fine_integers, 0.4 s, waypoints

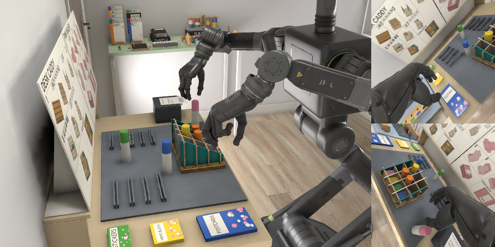R 427 -150 174, 1 1 -100, 86 51 1, 42, tips 15 18 125, 24 75 126, 7 75 125, -10 40 66, -21 39 60. L 451 339 240, 0 0 -100, -97 26 0, 36, tips 15 -21 125, 24 -72 125, 7 -72 126, -10 -40 66, -22 -39 59. Base. Camera 693 1106 676, -17 -88 -44, -98 19 -2
42667,-14962,17409,15571,27272,138,4212,1452,1803,12463,2411,7483,12578,655,7548,12527,-1005,4042,6583,-2121,3874,5998,45087,33901,23999,19157,-24875,-8,3620,1461,-2090,12451,2425,-7171,12540,651,-7249,12557,-988,-4024,6570,-2177,-3910,5924,0,0,0

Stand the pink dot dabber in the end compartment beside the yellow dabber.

40843,-20102,16301,15600,27269,-58,4211,1462,1780,12464,2408,7489,12576,651,7505,12596,-1011,4055,6583,-2090,3863,5999,45018,33827,24048,19161,-24874,-15,3637,1474,-2021,12452,2423,-7140,12539,653,-7238,12554,-997,-4034,6571,-2157,-3909,5933,-5,-7,1
